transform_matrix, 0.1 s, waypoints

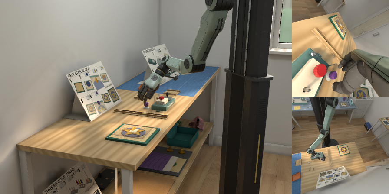R 207 -541 65, 24 -34 -91, 82 57 0, 52, tips 19 21 149, 28 91 150, 5 92 150, -16 93 146. Base. Camera 1136 1503 746, -39 -87 -29, -91 41 0
matrix: -0.521 0.819 0.239 0.207 0.745 0.574 -0.340 -0.541 -0.416 0.001 -0.909 0.065; gripper: 0.052; thumb: 0.019 0.021 0.149; index: 0.028 0.091 0.150; middle: 0.005 0.092 0.150; ring: -0.016 0.093 0.146
base: 0.000 0.000 0.000

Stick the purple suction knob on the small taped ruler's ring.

matrix: -0.532 0.817 0.224 0.208 0.744 0.577 -0.338 -0.541 -0.405 -0.013 -0.914 0.065; thumb: 0.019 0.020 0.149; index: 0.028 0.090 0.150
base: 0.000 0.000 -0.001
